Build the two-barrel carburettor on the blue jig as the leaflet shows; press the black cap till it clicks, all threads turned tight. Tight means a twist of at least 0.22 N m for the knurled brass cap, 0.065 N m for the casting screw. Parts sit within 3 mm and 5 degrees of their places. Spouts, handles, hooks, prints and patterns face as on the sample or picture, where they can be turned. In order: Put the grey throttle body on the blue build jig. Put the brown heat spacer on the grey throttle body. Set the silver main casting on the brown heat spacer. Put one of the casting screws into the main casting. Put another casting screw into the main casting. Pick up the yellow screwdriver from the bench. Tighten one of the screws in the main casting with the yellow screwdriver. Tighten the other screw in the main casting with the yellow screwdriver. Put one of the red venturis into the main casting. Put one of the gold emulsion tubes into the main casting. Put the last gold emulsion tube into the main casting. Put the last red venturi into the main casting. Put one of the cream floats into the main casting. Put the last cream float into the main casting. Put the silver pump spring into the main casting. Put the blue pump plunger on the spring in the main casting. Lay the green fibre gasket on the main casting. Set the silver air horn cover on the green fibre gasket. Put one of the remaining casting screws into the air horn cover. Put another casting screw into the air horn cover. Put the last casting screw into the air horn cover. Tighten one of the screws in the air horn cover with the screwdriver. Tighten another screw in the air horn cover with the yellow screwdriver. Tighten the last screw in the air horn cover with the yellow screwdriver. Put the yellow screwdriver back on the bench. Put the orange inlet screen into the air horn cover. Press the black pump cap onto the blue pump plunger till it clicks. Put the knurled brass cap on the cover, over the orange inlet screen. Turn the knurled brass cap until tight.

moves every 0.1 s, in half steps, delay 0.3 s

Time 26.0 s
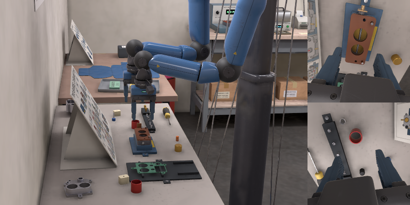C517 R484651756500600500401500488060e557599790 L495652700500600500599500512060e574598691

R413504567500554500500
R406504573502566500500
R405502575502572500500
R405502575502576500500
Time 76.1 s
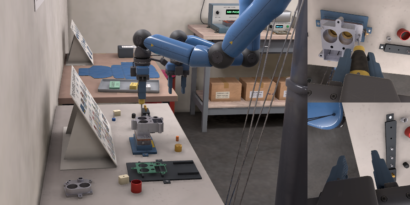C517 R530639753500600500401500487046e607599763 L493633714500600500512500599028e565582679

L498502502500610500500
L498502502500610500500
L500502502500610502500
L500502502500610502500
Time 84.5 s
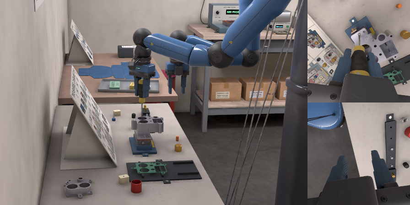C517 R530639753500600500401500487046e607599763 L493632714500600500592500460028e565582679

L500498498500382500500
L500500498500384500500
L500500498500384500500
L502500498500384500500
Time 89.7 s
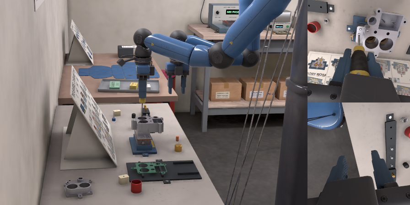C517 R530639753500600500401500487046e607599763 L494632714500600500517500401028e565582679

L500498500500384500500
L500500500500384500500
L500500498500384500500
L500498498500384500500
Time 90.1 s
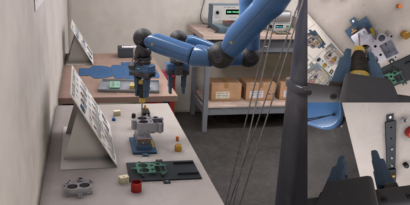C517 R530639753500600500401500487046e607599763 L493632714500600500592500460028e565582679

L500498498500384500500
L500500500500384500500
L500500500500384500500
L500498498500382500500
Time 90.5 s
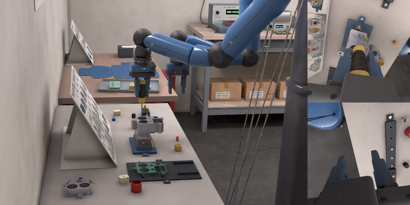C517 R530639753500600500401500487046e607599763 L493632714500600500589500545028e565582679

L502498498500382500500
L502500500502384500500
L502500500502384500500
L502498498500384500500
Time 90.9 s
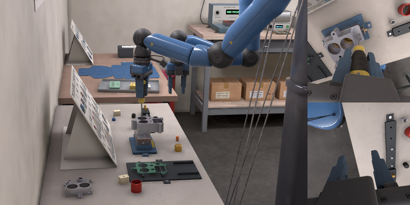C517 R530639753500600500401500487046e607599763 L493632714500600500521500598028e565582679

L502498500500384500500
L500500500500384500500
L500500500500388500500
L502498500500406500500
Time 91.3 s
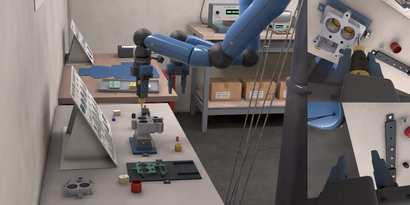C517 R530639753500600500401500487046e607599763 L494632713500600500438500578028e565582679

L502498502500428500500
L502502500500460500500
L500506500500486500500
L500508500
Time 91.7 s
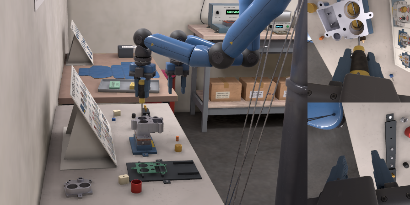C517 R530639753500600500401500487046e607599763 L494633713500600500402500518028e565582679

L500506500
hold
hold
L500502500500550500500
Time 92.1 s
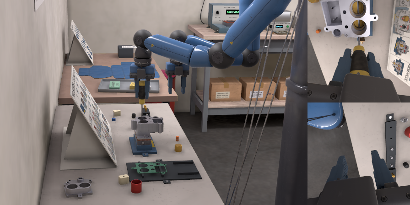C517 R530639753500600500401500487046e607599763 L494634714500600500401500512028e565582679

L500502500500600500500
L500502500500616500500
L500502500500618500500
L500502500500620500500
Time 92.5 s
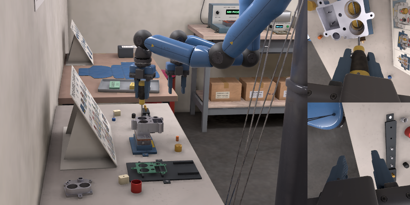C517 R530639753500600500401500487046e607599763 L494634714500600500412500547028e565582679

L500502500500620500500
L500502500500618500500
L500502500498618500500
L500502500498620500500
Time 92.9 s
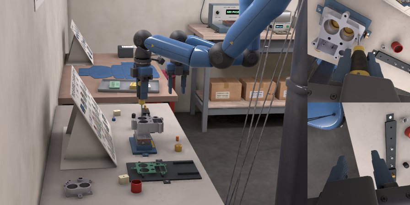C517 R530639753500600500401500487046e607599763 L494634714500600500481500598028e565582679

L500502500500620500500
L500502500500618500500
L500502502500618500500
L500502502498620500500
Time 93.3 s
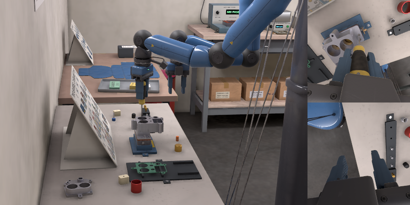C517 R530639753500600500401500487046e607599763 L493634714500600500565500576028e565582679

L500502502500620500500
L502502500500620500500
L502502500500620500500
L502502500500618500500
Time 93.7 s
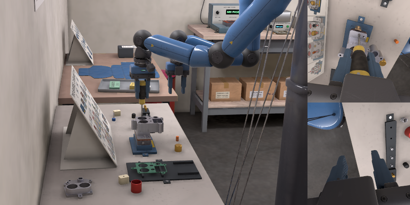C517 R530639753500600500401500487046e607599763 L493634714500600500600500498028e565582679

L502502500500618500500
L502502500500620500500
L502502500500616500500
L502502500500602500500
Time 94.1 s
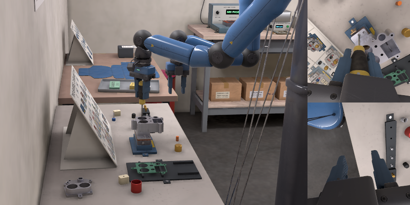C517 R530639753500600500401500487046e607599763 L494634714500600500561500420028e565582679

L500502500500580500500
L500502500500546500500
L500502500500516500500
hold
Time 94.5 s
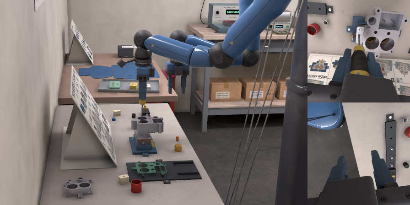C517 R530639753500600500401500487046e607599763 L494634714500600500490500401028e565582679

hold
L500494500500490500500
L500488500500474500500
L500490500500438500500
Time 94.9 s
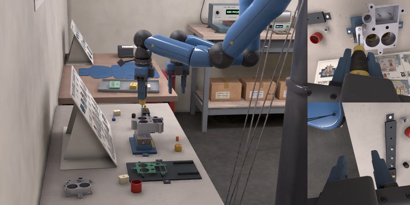C517 R530639753500600500401500487046e607599763 L494634714500600500483500402028e565582679

L500496500500404500500
L500500500500388500500
L498500500500384500500
L498498500500384500500
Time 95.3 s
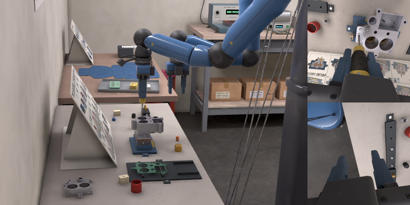C517 R530639753500600500401500487046e607599763 L494633714500600500517500401028e565582679

L500498500500384500500
L500500500500382500500
L500500500500382500500
L500498500500384500500
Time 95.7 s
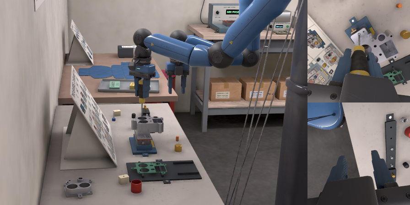C517 R530639753500600500401500487046e607599763 L493632714500600500591500460028e565582679

L500498500500384500500
L500500500500384500500
L500500498500384500500
L500498498500384500500
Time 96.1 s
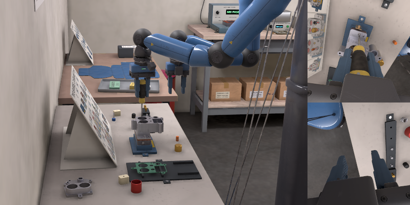C517 R530639753500600500401500487046e607599763 L493633714500600500589500546028e565582679

L502498498500384500500
L502500500500384500500
L502500500500384500500
L500498500500384502500
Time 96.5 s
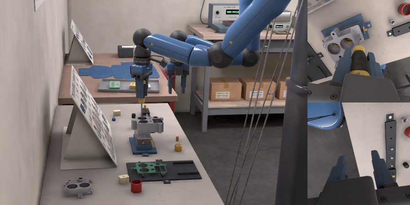C517 R530639753500600500401500487046e607599763 L493633714500600500532500595028e565582679

L500498500500382502500
L502500500500384500500
L502500500500388500500
L502498500500404500500
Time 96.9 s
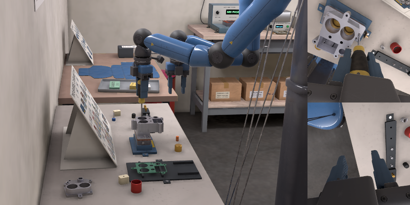C517 R530639753500600500401500487046e607599763 L493633714500600500447500585028e565582679

L502500500500428500500
L500504500500460500500
L500506500
L500506500
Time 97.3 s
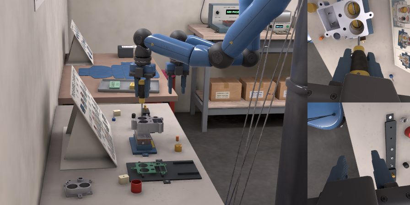C517 R530639753500600500401500487046e607599763 L494633714500600500402500518028e565582679

L502506500
L502504498500500500500
hold
hold
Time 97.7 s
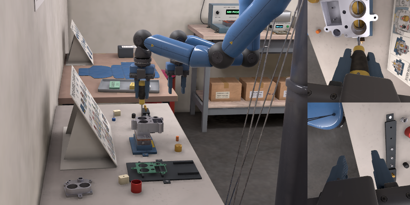C517 R530639753500600500401500487046e607599763 L494634714500600500401500512028e565582679

hold
L500502500500548500500
L500502500500596500500
L500502500500612500500
L500502500500614500500
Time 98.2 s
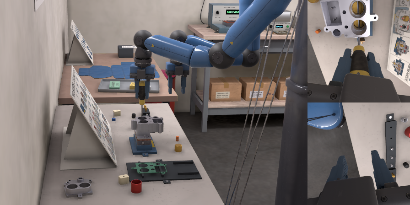C517 R530639753500600500401500487046e607599763 L494634714500600500401500517028e566582679

L500502500498614500500
L498502500498614500500
L498502500500614500500
L500502500500614500500
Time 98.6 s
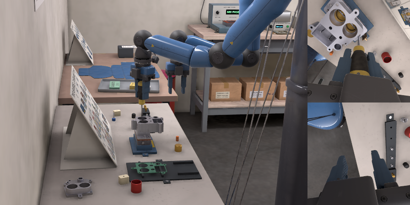C517 R530639753500600500401500487046e607599763 L494634714500600500446499584028e566582679

L500502500500614500500
L500502500500616500500
L500502500500616500500
L500502502500614500500
